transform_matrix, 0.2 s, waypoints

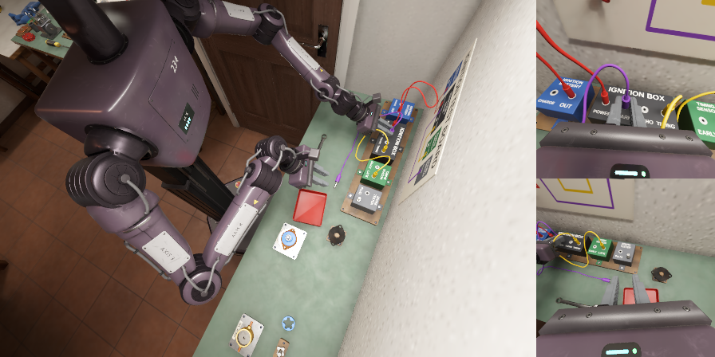R 460 -52 1065, 66 0 -75, -1 -100 0, 23. L 685 208 939, 84 -17 -51, -20 -98 0, 13. Base. Camera 442 -338 1759, -20 36 -91, 98 14 -16
right matrix: 0.750 -0.006 0.661 0.460 -0.005 -1.000 -0.003 -0.052 0.661 -0.001 -0.750 1.065; gripper: 0.023
left matrix: 0.502 -0.196 0.843 0.685 -0.103 -0.981 -0.168 0.208 0.859 -0.003 -0.512 0.939; gripper: 0.013
base: 0.000 0.000 0.000

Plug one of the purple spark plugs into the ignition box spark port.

right matrix: 0.751 -0.006 0.661 0.462 -0.004 -1.000 -0.004 -0.051 0.661 0.000 -0.751 1.065
left matrix: 0.520 -0.197 0.831 0.684 -0.104 -0.981 -0.167 0.208 0.848 0.000 -0.530 0.931; gripper: 0.000
